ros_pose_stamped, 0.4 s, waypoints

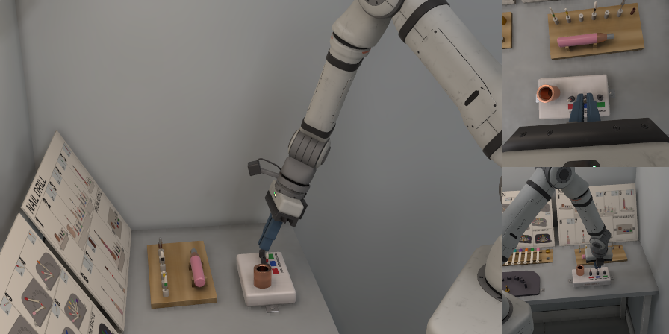R 590 -91 81, 30 25 -92, 66 -76 0, 5. Camera -39 972 724, 49 -79 -36, -85 -53 0
pose: {position: {x: 0.5898, y: -0.0913, z: 0.0814}, orientation: {x: -0.918, y: -0.343, z: -0.187, w: 0.069}}
gripper: {position: 0.0051}

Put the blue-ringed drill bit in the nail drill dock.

pose: {position: {x: 0.5898, y: -0.0910, z: 0.0720}, orientation: {x: -0.918, y: -0.343, z: -0.187, w: 0.069}}
gripper: {position: 0.0000}
